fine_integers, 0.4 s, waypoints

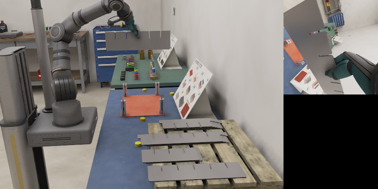R 407 151 1252, 50 -3 -87, 6 100 0, 0, tips 12 34 104, 20 44 106, 6 46 105. Base. Camera 375 -1299 1444, 3 95 -32, 100 -4 -3
40657,15102,125151,858,26154,-188,0,1220,3409,10430,2033,4409,10559,551,4590,10523,0,0,0

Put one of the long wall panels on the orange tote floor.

40667,15127,125195,856,26143,-180,0,1329,4655,9961,1828,3717,10276,514,3961,10185,11398,-68,1
